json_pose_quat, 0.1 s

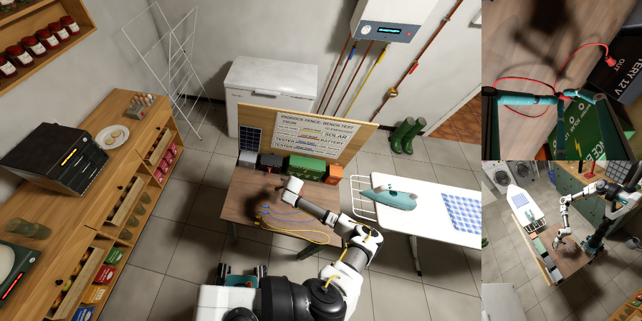R 644 -266 862, 45 -8 -89, 87 -15 46, 11, tips 0 -13 167, 11 4 200, -11 3 200. Base. Camera 48 -5 2001, 56 4 -83, 6 -100 0
{"arm": {"position": [0.644, -0.266, 0.862], "rotation": [0.183, 0.744, 0.624, 0.152], "gripper": 0.011, "thumb": [0.000, -0.013, 0.167], "index": [0.011, 0.004, 0.200], "middle": [-0.011, 0.003, 0.200]}, "base": [0.000, 0.000, 0.000]}

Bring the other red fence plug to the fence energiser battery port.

{"arm": {"position": [0.661, -0.290, 0.852], "rotation": [0.173, 0.745, 0.627, 0.148], "gripper": 0.012, "index": [-0.012, 0.000, 0.192], "middle": [0.013, 0.002, 0.192]}}
